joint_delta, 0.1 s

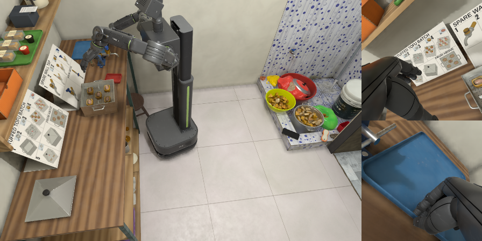R joints 120 116 -140 94 66 -33 13, 333 -608 16, -1 -1 -100, 94 -34 0, 0, tips 9 32 104, 17 42 105, 5 43 104, -8 35 47, -18 35 43. L joints 151 39 -122 108 104 -70 62, 486 139 437, 0 0 -100, -100 0 0, 81, tips 13 10 103, 18 -89 104, 3 -90 105, -11 -90 102, -24 -88 86. Torso joints 741. Base. Camera 475 1243 1266, -25 -55 -80, -91 42 0

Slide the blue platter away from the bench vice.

R550459437531376478684500t508519492i501491496m500496498r499501500l500500500 L499502499498500501497500 B500500500
